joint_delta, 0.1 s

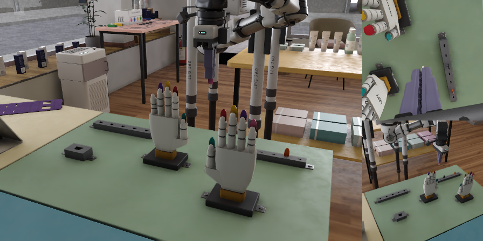R joints -73 111 77 93 68 101 62, 705 191 243, 1 1 -100, -100 -6 -1, 2. Torso joints 566. Base. Camera 1477 521 459, -82 -44 -38, -47 88 -1

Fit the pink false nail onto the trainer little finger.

R565534491448477523473498 B500500500
